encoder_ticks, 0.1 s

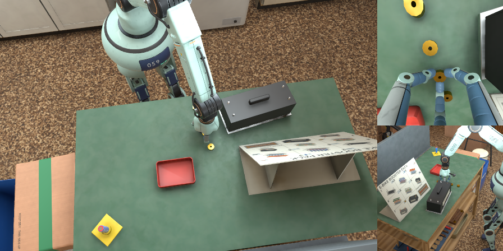R joints -1 44 103 0 29 -31, 499 8 16, 0 0 -100, 85 52 0, 20, tips 0 -19 146, 16 8 146, -15 8 146. Torso joints 321. Base. Camera 850 -241 1097, -35 18 -92, 51 86 -3
2039,2549,3217,2052,2382,1696,20,0,-19,146,16,8,146,-15,8,146,321,0,0,2048

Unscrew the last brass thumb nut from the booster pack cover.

2039,2549,3216,2052,2382,1696,6,0,-18,146,15,8,146,-15,8,146,321,0,0,2048
